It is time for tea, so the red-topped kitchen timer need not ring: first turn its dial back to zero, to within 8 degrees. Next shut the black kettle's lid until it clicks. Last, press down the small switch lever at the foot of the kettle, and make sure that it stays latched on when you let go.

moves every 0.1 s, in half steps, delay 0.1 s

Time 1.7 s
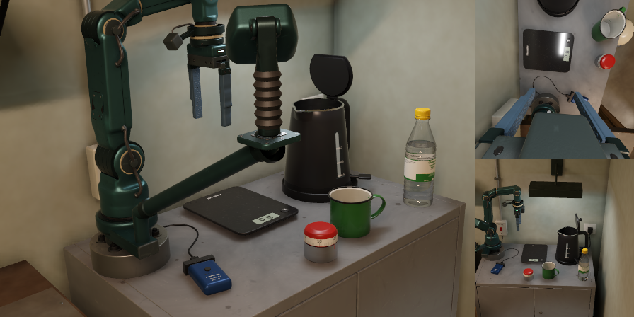C519 R482571523500600500564500423080

hold
R502502499500502500500
R508506494500504500500
R525516484500510500500
R547530471500520500500
R571546458500530500500
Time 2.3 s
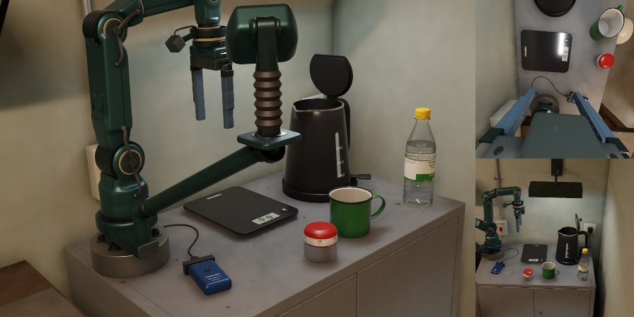C519 R484572521500600500562500421080

R590558447500540500500
R600568441500544500500
R603572438498548500500
R600574439499550498500
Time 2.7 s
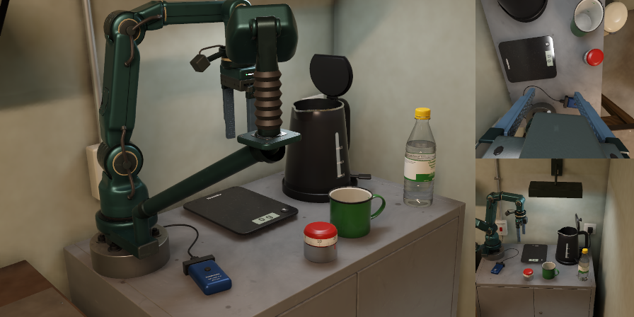C519 R498581513499600501544501410080

R598574441499550498500
R593576443499550498500
R590576447499550498500
R583576449499552498500
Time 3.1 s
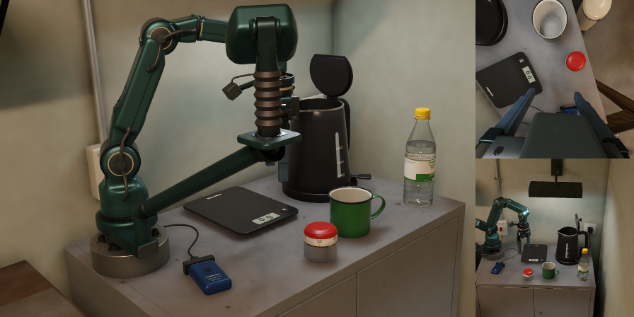C519 R514594504499600500517501401080

R578574454499552498500
R568570460498548500500
R558564467498544500500
R543552476500534498500
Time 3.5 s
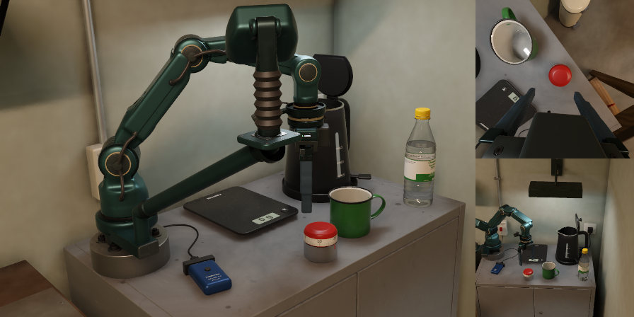C519 R526605496499600500489500401080

R529534485500524498500
R517518492
hold
hold
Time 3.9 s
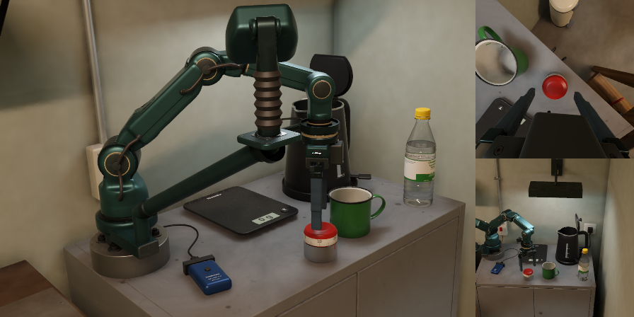C519 R531611494500600500476500403080

hold
R500502500
R500508500
R500518500
R500532500
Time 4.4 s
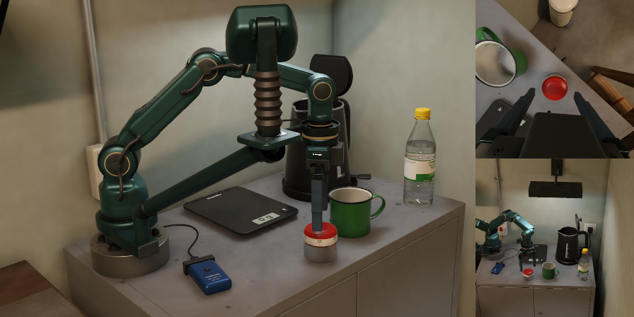C519 R531612494500600500476500403080

R500544500
R500544500
R500536500
hold
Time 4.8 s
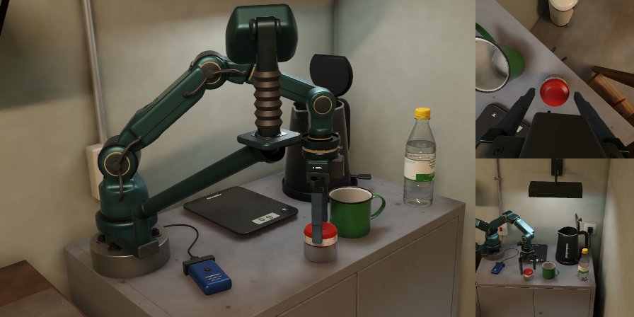C519 R531618494500600500476500403080

R500510500
hold
R500502500500500500472
hold
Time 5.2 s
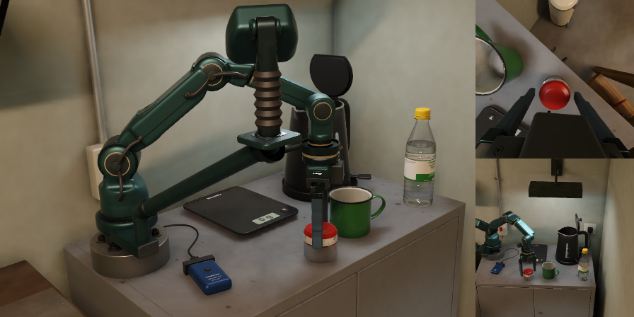C519 R531620494500600500476500403080

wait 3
R500506500
R500512500500498500500
R500514500500488500500
R500514500500472500500
R500514500500444500500
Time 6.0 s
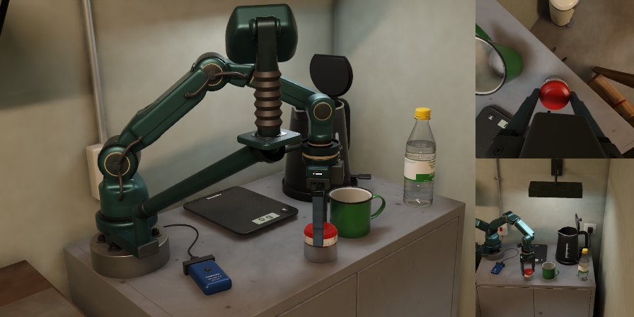C519 R531620494500600500477500403061

R500514500500418500500
R500514500500398500500
R500514500500386500500
R500514500500380500500
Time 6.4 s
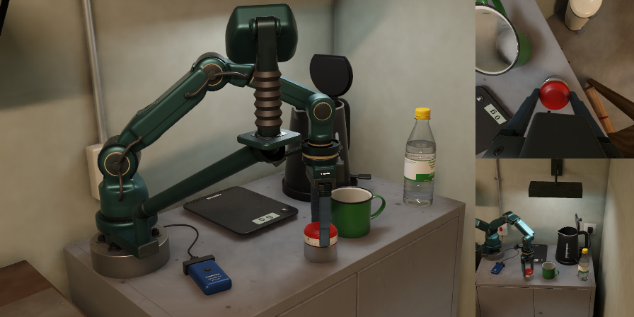C519 R531620493500600500515500401061

R500514500500378500500
R500514500500378500500
R500514500500378500500
R500514500500378500500
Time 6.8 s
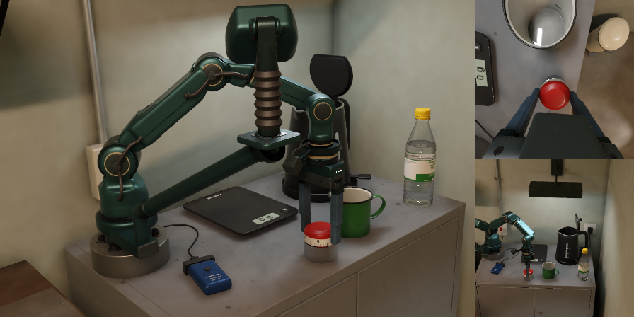C519 R531620493500600500573500431061

R500514500500380500500
R500514500500382500500
R500514502500388500500
R500514502500408500500
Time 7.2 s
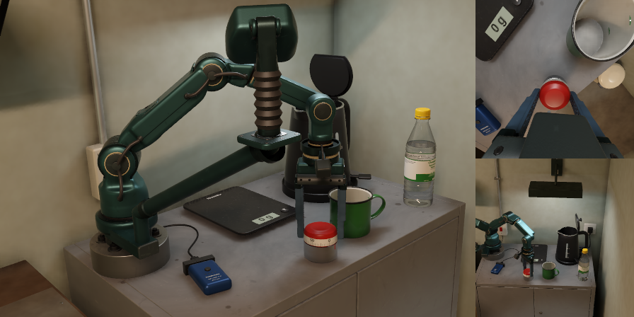C519 R531620493500600500600500491061

R500514502500432500500
R500510502500460500500
R500506502
R498506500
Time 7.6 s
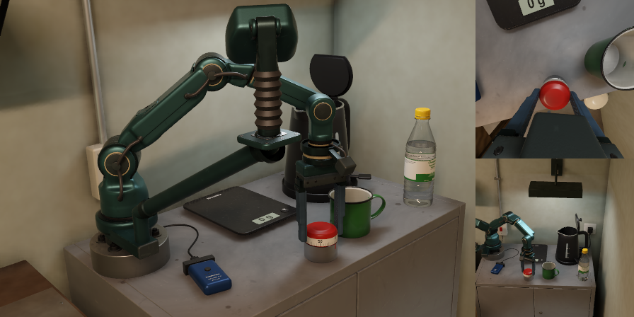C519 R531620493500600500594500533061

hold
hold
hold
R498506500500498500519
hold
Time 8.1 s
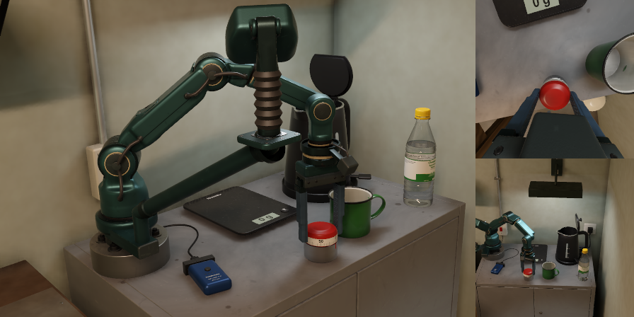C519 R531620494500600500593500536061

hold
R500500500500500500500
R500492500
R502480500
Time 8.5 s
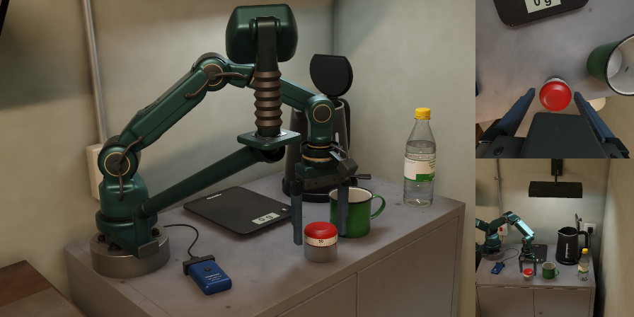C519 R531621493500600500593500537080

R501462502502504499500
R505442505503512497500
R507428512508522494500
R509426521511530490500
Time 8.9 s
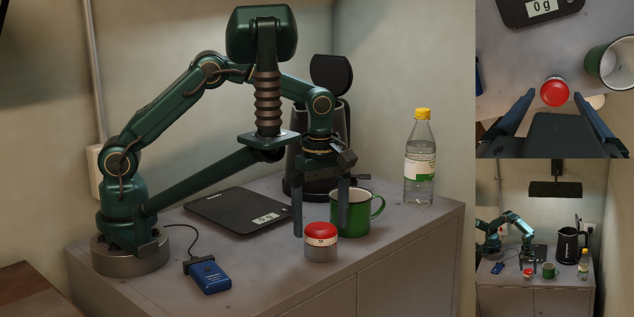C519 R531616494501600501594499535080

R511428530516536488500
R513430538519540484500
R515428547523542483500
R515428555525540482500
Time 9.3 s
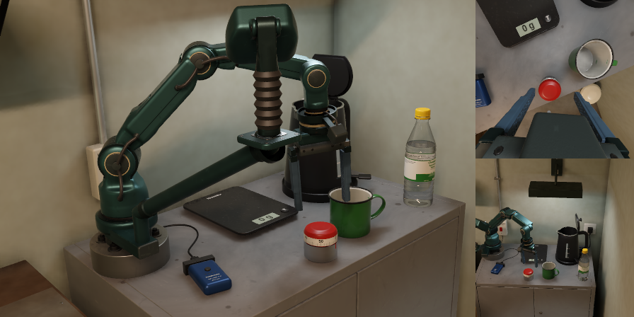C519 R533604498508599507598491516080

R515426564528538480500
R514426568530536481500
R514426572532536481473
R515426578534534482500
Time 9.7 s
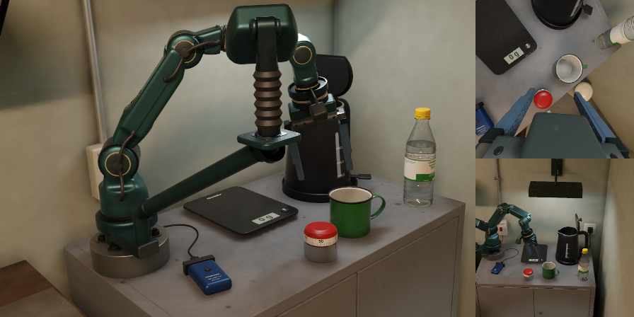C519 R535592507522596518598479492080

R516426583536532480460
R517424587538530481474
R516424589540528481465
R517424593542526482500
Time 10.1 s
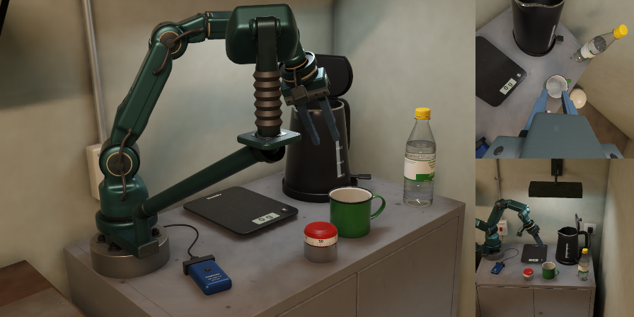C519 R538580520536588530591473469027

R518426598542524482500
R522426601544522482500
R522426605543520484500
R524426607545518485500
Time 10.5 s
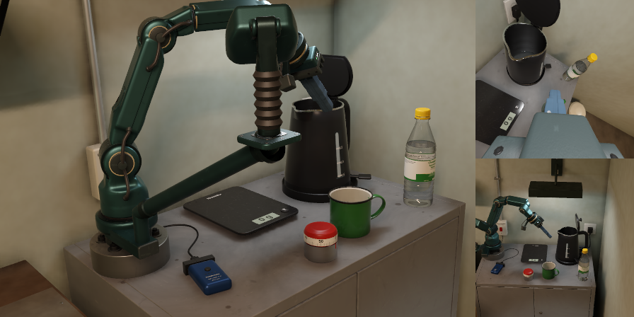C519 R541568536550575543583473451000

R525428612545518485500
R528432617548516483500
R533436622547516485500
R539440628547514485500
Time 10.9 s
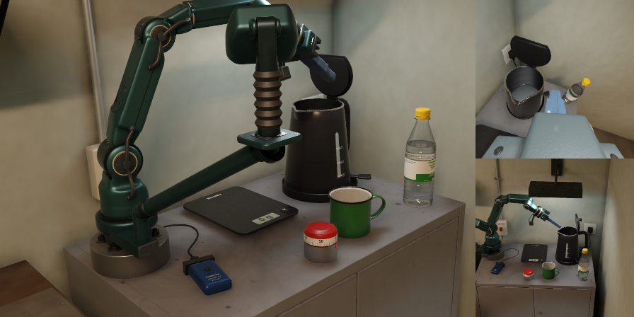C519 R545556554561558554575480436000

R545450629544512489500
R551462629542510490500
R550478612534506494500
R542490587526504496500
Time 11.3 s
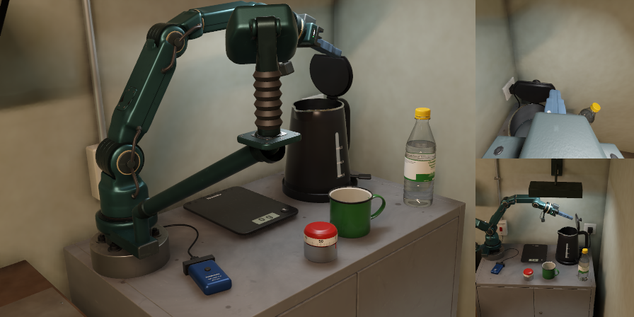C519 R552548574569539561568493427000

R529498557
R517500529
hold
hold
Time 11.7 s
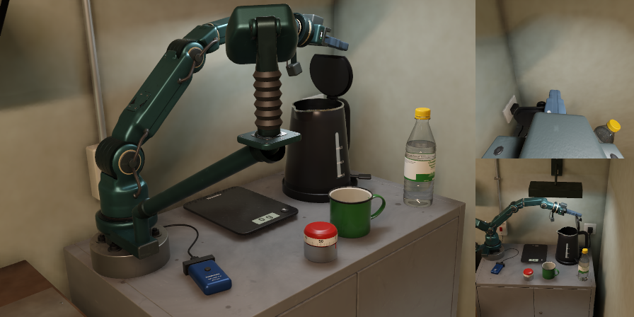C519 R558546586570531564567500426000

hold
hold
R500506500500500502500
R498514501
R492524498494498507500
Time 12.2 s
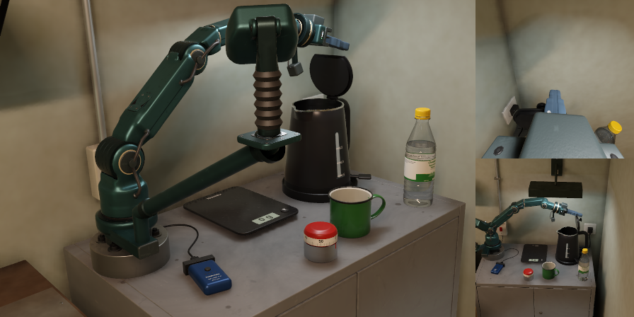C519 R558547586570531564567500426000

R484530492491498510500
R472530474483498516500
R459532458480498522500
R449542443474498528500
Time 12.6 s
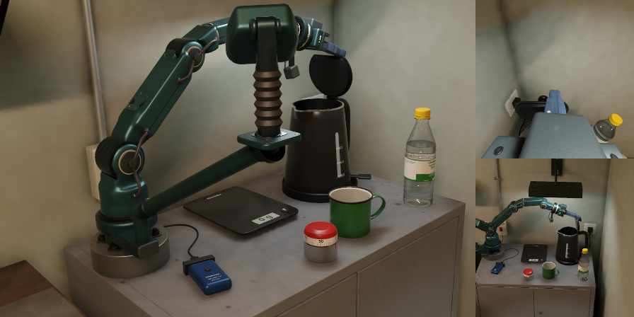C519 R555551584568539562568500426000

R444550438471500532500
R446556438469500533500
R450562444466500535500
R460568455469500533500
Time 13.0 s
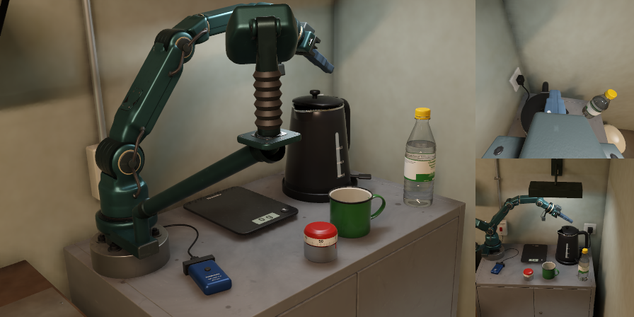C519 R547559575559559555568500427000

R468568465472500530500
R477564476480500522500
R486558484488500513500
R492548492494500507500
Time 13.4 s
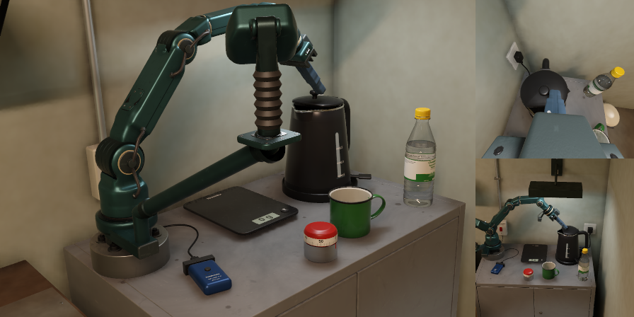C519 R542569569549575545568500427000

R497538495
R499528498
R498528500
R500522500
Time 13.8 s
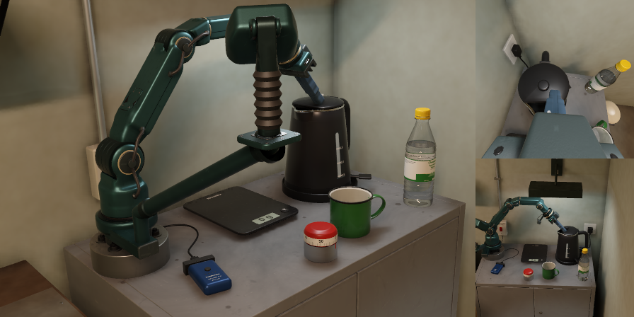C519 R541574568548576545568500427000

hold
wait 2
R500518500
R502512500
R509498496499502504500
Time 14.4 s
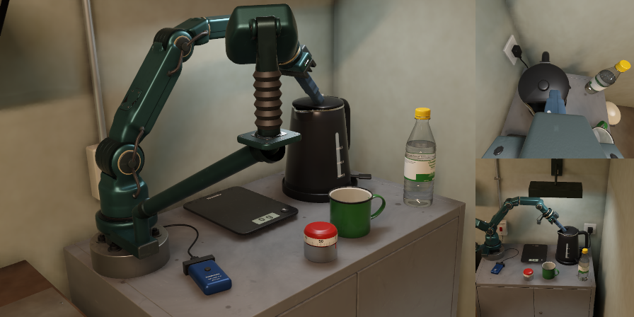C519 R541574568548575545568500427000

R521482489505506505500
R543472478515510506500
R561468472525516506500
R570478470533520508500
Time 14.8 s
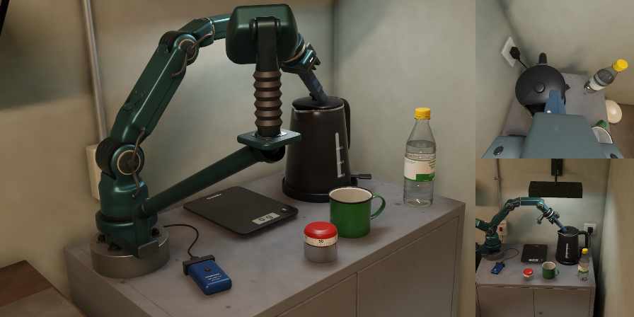C519 R544572567547575546566504425000

R573492473536524511500
R567504480540524514500
R561514487539526516500
R553522495539524518500
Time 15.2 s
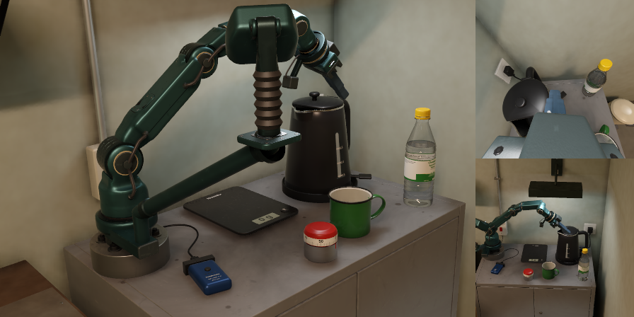C519 R555570562549569554556522420000

R547528502538524520500
R542536507538524522500
R538544512537524524500
R533552517537522524500
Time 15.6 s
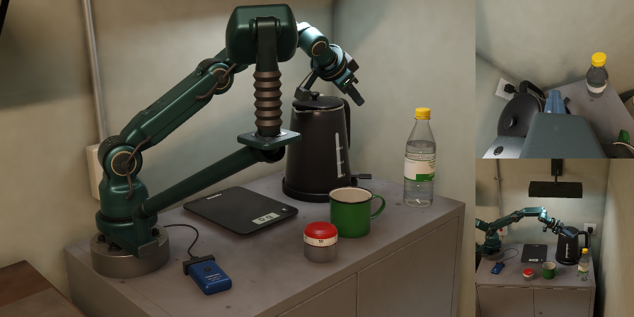C519 R563574562549562561541545421000

R530562520537522526500
R525576523535520525500
R521592524534520527500
R516608525531518524500
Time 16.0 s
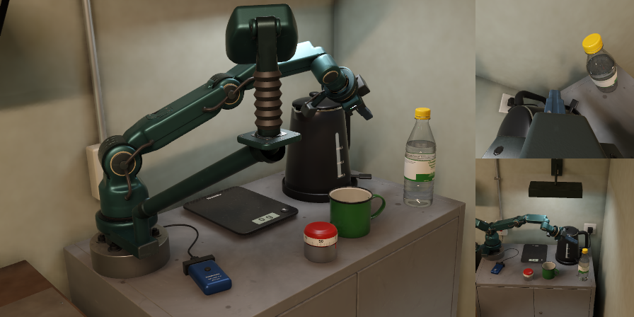C519 R568584565549555567524566429000

R512620524527516523500
R507620520520512518500
R502610515515508514500
R499582510
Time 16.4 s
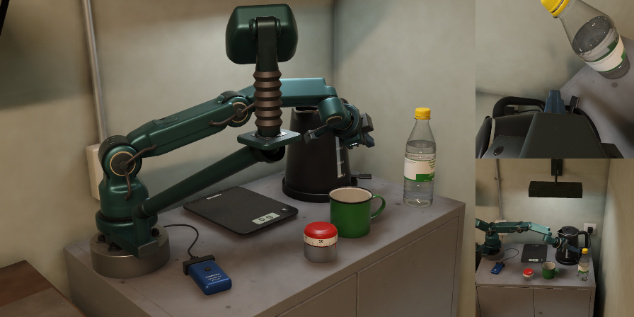C519 R570602569548550572508579439000

R500552506
R500526502
hold
hold
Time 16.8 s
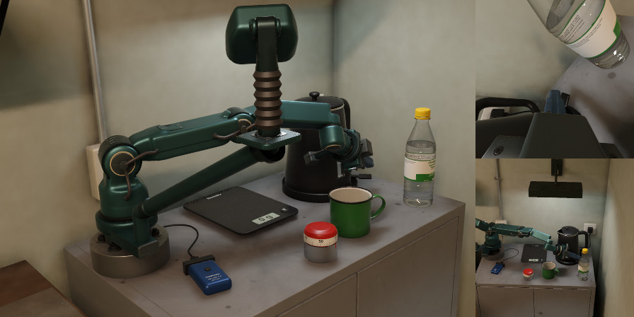C519 R570613571548549572505581442000

hold
R500500500
hold
R500502500
R500508500
R500514500
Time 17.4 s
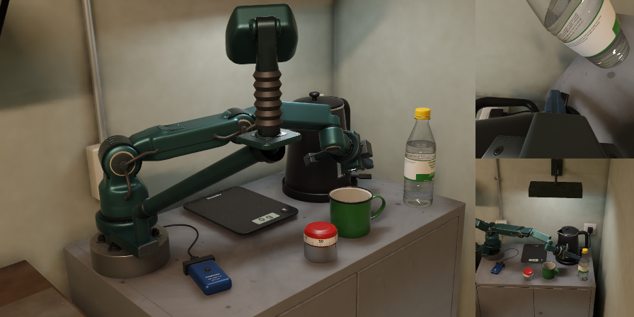C519 R570613570548550572505581442000

R500522500
R500528500
R500530500
R500526500
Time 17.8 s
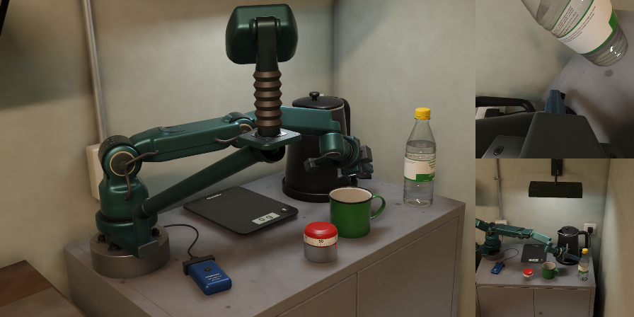C519 R570617570548550572505581442000

R500520500
R500518500
hold
hold
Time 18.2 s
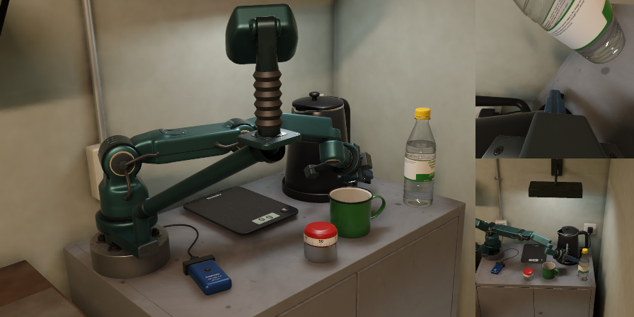C519 R570620570548549572505581442000

hold
R499490498
R495478495
R488454482498502500500
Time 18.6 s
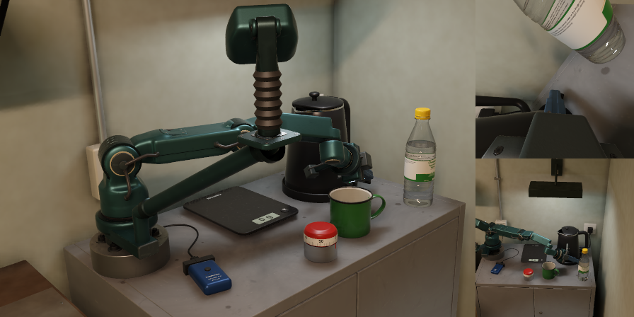C519 R570620570548550572504581442000

R479434468496502499500
R466422446490502499500
R454420428484500500500
R444426413475500500500
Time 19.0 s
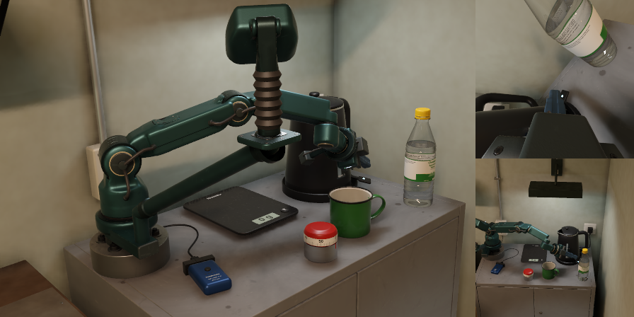C519 R567609565549551570504579439000

R438434405471500501540
R437444401467498502500
R438452403467498502540
R449464419470498503540
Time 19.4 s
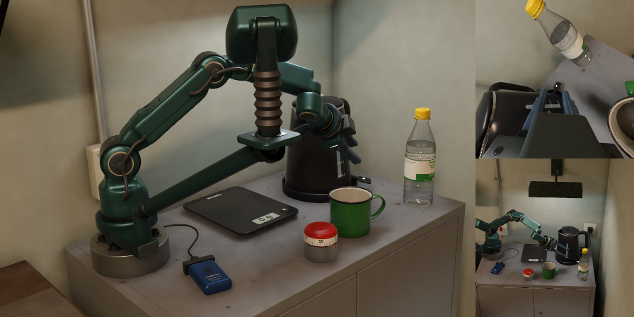C519 R557599550549562561504569427040

R462476441477498502540
R478488465485500502500
R490496483491500502500
hold
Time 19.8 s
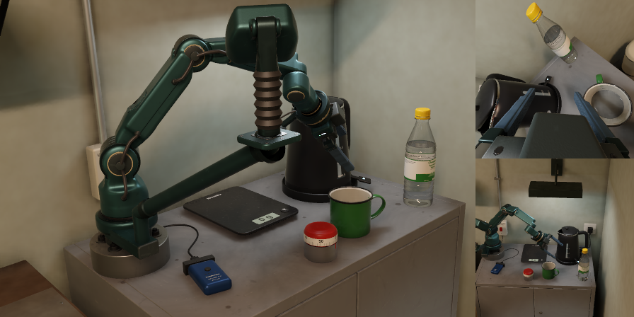C519 R551594540548569554504559420080

hold
hold
hold
hold
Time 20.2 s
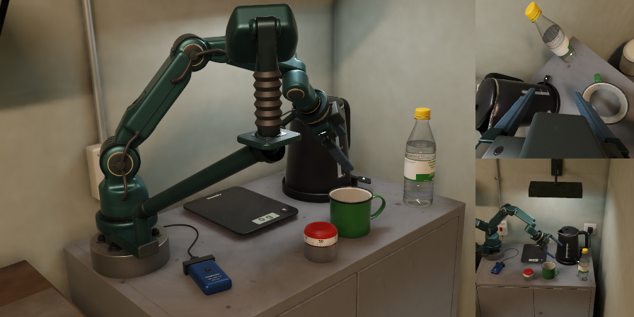C519 R551594540548570553504558419080

hold
hold
hold
hold
